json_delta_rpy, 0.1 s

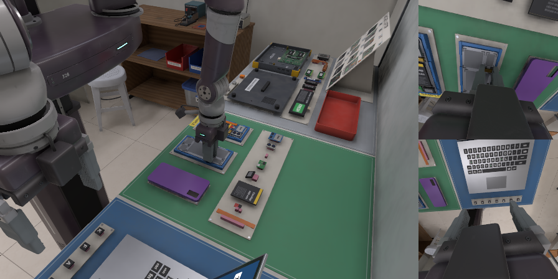R 299 -286 1066, 0 0 -100, 0 -100 0, 94. L 352 130 830, 0 0 -100, -11 -99 0, 17. Base. Camera 550 -417 1362, -27 73 -63, 93 37 2

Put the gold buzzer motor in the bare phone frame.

{"left": {"position": {"x": 0.8, "y": -0.5, "z": 0.0}, "rotation": {"roll": 0.1, "pitch": 0.2, "yaw": 0.0}, "grip": 0.34}}
